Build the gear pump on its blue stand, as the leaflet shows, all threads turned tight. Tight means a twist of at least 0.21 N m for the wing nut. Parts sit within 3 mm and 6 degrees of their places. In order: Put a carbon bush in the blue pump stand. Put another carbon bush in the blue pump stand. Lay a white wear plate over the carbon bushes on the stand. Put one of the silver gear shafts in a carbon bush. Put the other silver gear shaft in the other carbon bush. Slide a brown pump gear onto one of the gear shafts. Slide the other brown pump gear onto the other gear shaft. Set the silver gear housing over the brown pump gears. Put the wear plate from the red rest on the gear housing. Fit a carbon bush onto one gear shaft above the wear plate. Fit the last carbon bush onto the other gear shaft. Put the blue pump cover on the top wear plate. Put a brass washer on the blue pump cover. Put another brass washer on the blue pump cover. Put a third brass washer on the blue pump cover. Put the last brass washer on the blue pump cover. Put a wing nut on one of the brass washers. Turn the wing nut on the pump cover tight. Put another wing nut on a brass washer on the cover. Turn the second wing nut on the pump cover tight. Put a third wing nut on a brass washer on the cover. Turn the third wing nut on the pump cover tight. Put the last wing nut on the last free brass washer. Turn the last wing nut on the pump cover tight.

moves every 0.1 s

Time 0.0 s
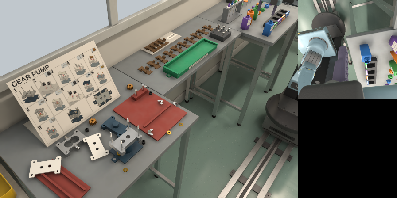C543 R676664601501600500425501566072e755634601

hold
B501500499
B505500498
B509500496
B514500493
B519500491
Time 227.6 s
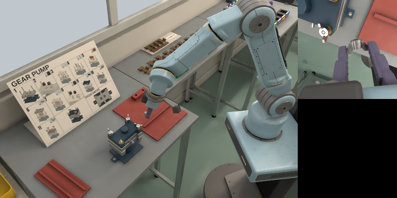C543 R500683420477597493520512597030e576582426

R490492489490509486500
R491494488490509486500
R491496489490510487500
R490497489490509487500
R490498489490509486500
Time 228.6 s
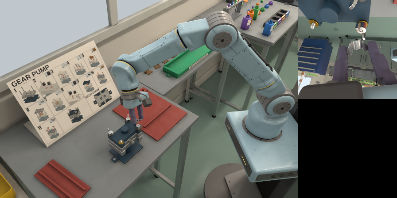C543 R489680408517589457562524575030e554598430

R489502489490509486500
R489502489490509486500
R489502488490509487500
R489502488490509487500
R489502489490509487500
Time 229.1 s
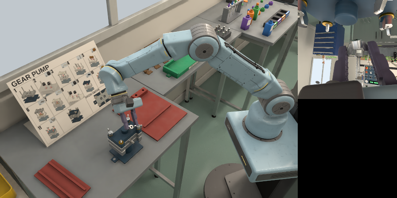C543 R482681402528573438579519558030e543610434

R489502489490509487500
R489501489491509487500
R488502489490509486500
R488502489490510486500
R488502490491509487500
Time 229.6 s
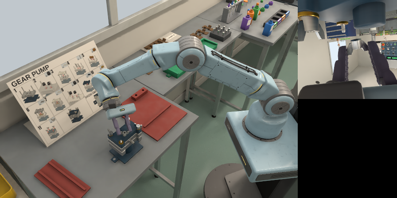C543 R476682396532552421591506540030e535623437

R491500492493507490500
R494501495495505494500
R497500497497503497500
hold
hold
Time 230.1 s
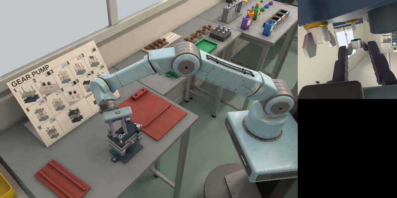C543 R473682393530542414595499533030e533628437

hold
R500504501
R500507501501501501500
R499508500
R500505500
R500505500
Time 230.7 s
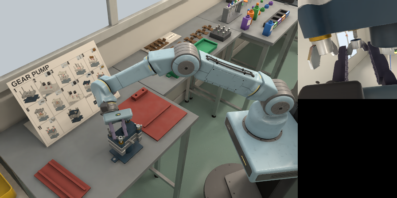C543 R473685393529543415595499532030e532628437

R500505500
R500506500
R500506500
hold
hold
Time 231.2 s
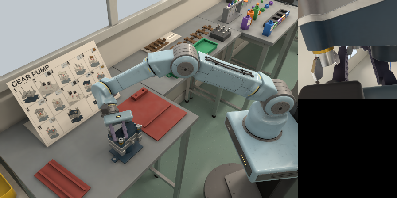C543 R473687393529543414595499532030e532629437

R500501500500500500510
R500501500500500500508
R500501500
hold
R500500500502500500500
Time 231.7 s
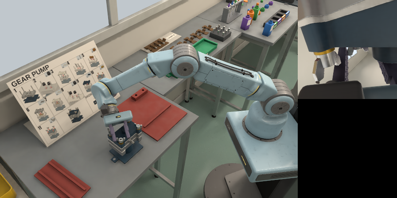C543 R473687393529543414595499532038e532630437

R499496500507502501500
R498490499513504502500
R499488498516506502500
R500491499517506502500
R501496499517505502500
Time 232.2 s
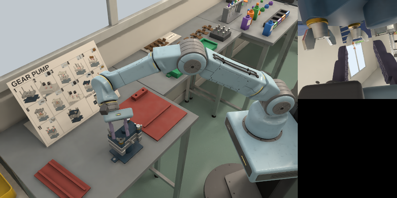C543 R472684393522562425597495524038e537620430

R502498498517505502500
R503500498516506502500
R502501499516506503500
R502501498516505502500
R503501498517505502500
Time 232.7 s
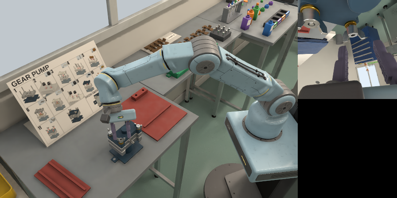C543 R473683392513583446599493512038e544612418

R503502499517506502500e514493473
R503500498516506502500
R503501498516505502500
R503501498517505502500
R502502498517505502500
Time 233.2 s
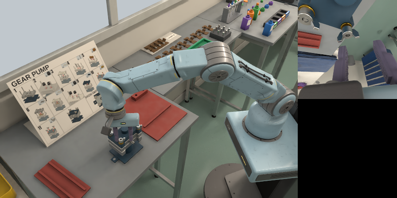C543 R475684391506596474600494500038e550609405

R502502498516505503500
R501502499516506503500
R501501499516506502500
R500504499510503501500
R500506500
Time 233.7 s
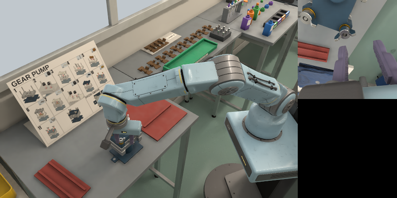C543 R476685390501600500600499490038e554612393

R500507501
R500506500
hold
hold
R500500500
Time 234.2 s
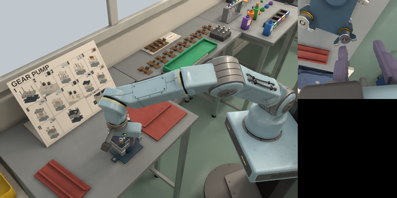C543 R476687391501600500600499490038e553612393

hold
R499500501
R494500507
R490500513
R495500519
R503500521
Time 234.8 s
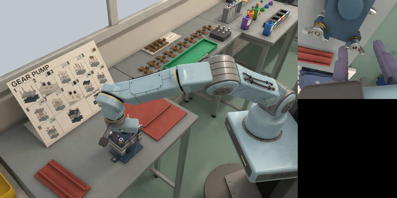C543 R473687397501600500600499490038e551613396

R511500518
R517500510
R519500499
R518500491
R511500482
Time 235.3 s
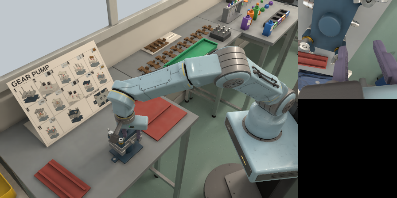C543 R482687398501600500599499490038e557606396

R503500478
R494500479
R487500483
R482500493
R480501502
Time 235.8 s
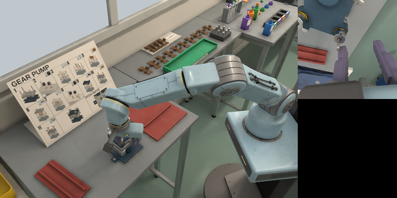C543 R476687390501600500599499490038e555611392

R484500512
R490500519
R500500523
R508500522
R515500514
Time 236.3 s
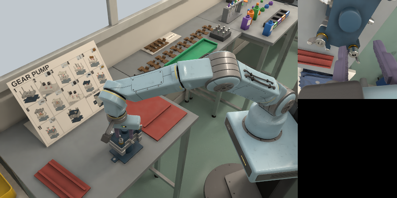C543 R475688400501600500600499490038e552611397

R519500504
R518500493
R515500486
R507500479
R498500478
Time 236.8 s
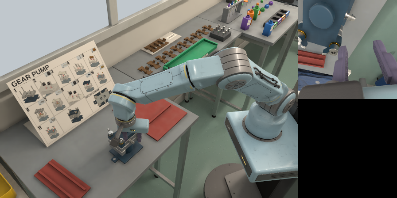C543 R482688394501600500599499490038e558607394

R490500481
R484500488
R480500499
R482500508
R488501517
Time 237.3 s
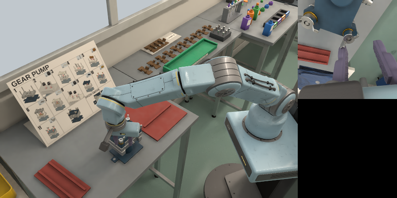C543 R474688392501600500600499490038e552613394

R495500522
R504500522
R512500519
R518500509
R520500499
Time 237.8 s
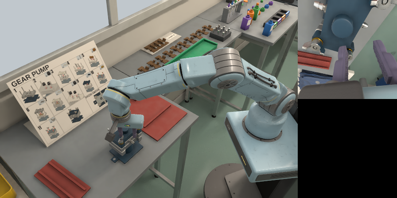C543 R478688400501600500600499490038e554609397

R517500489
R511500481
R501500478
R494500478
R486501485
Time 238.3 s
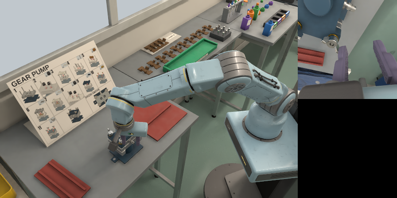C543 R480688390501600500600499490038e557608393

R481501494
R481501505
R484500513
R492500520
R500500523
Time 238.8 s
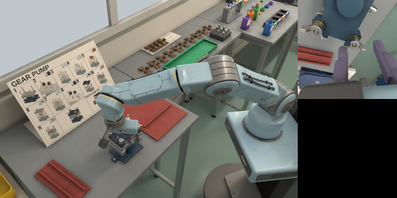C543 R473688396501600500600499490038e551613396

R509500520
R516499514
R520499503
R519500494e515490490
R513500484e511496487
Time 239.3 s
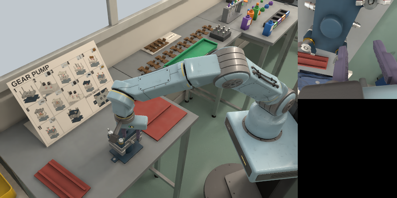C543 R482688398501600500600499490038e557607396

R506500478
R496500478
R489500481
R483501490
R481501499
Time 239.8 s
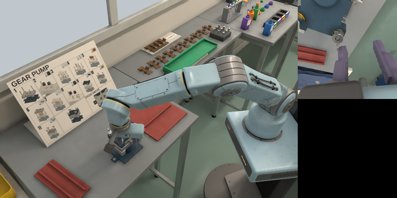C543 R477688390501600500600499490038e555611392

R484500507
R491500511
R495500514
R496500515
R496500515
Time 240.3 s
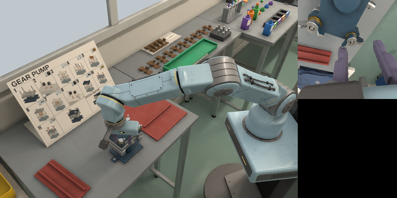C543 R474688393501600499600499491038e551614395

R496500516
R496500516
hold
R496500515503501501500
hold
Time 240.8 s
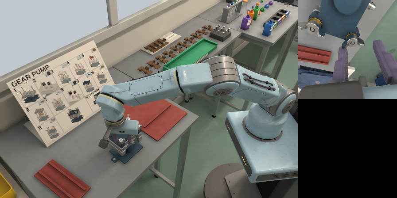C543 R473688393502600498600498491038e551613395

R496500514
R497500509
R498499504
R499494500
R501486499
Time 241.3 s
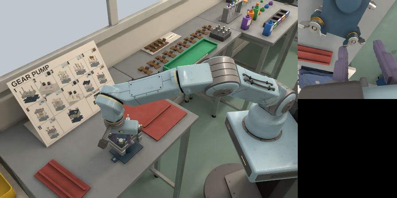C543 R473687393501600500599499490038e551614395

R504472500
R508461501501500500534
R515458503
R521461505500500500500
R520469505
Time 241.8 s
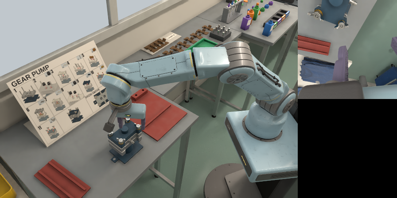C543 R480667394500600501599500490070e559603397

R514480504
R506491502
hold
hold
hold
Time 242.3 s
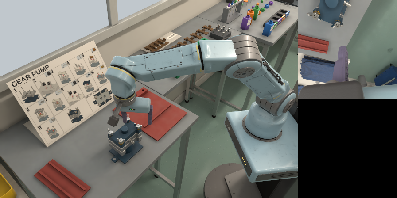C543 R483663395501600501599499490072e563599398

hold
hold
hold
hold
hold
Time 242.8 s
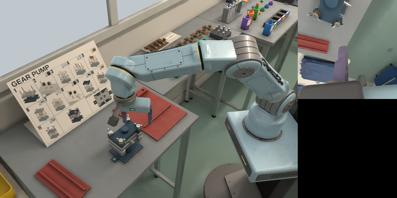C543 R483663395501600501599499490072e563599398

hold
hold
hold
hold
hold
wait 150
done
